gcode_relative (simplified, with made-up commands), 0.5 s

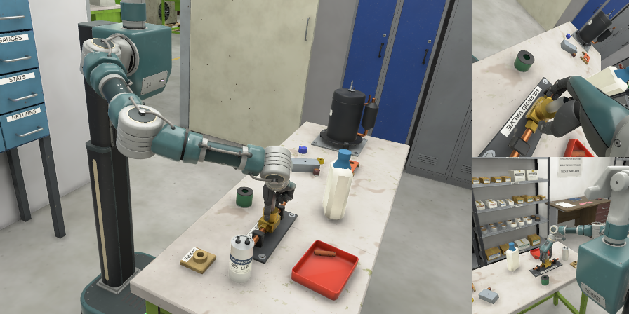R 592 -118 920, -1 0 -100, -11 99 0, 52, tips 16 13 125, 24 80 125, 6 80 126, -10 40 66, -22 39 59. Base. Camera 854 -996 1525, -36 82 -44, 90 43 7

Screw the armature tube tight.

G91 G1 X0.5 Y-0.3 Z-0.7 A0.3 B0.2 C52.9 S52.5
